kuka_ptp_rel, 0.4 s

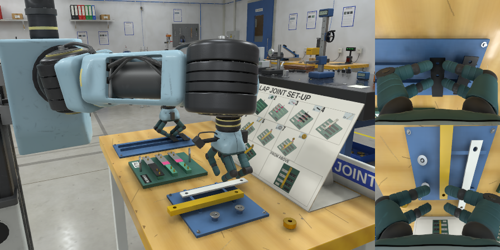R joints 99 63 -110 120 87 -77 -28, 407 -233 87, 0 0 -100, 9 100 0, 22, tips 19 -19 109, 19 19 109, -19 19 109, -19 -19 109. L joints 88 56 -109 85 -90 70 24, 511 332 20, 0 1 -100, 100 -10 0, 14, tips 19 15 109, 19 -15 109, -19 -15 109, -19 15 109. Torso joints 673. Base. Camera 6 -778 425, 45 85 -28, 88 -48 -2

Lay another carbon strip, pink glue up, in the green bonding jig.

R: PTP_REL {A1 0.06, A2 -0.06, A3 0.06, A4 -0.08, A5 0.12, A6 -0.09, A7 -0.04}
R: GRIP(21.8)
L: PTP_REL {A1 3.05, A2 -1.24, A3 0.40, A4 13.58, A5 -2.43, A6 2.75, A7 -21.79}
L: GRIP(0.0)
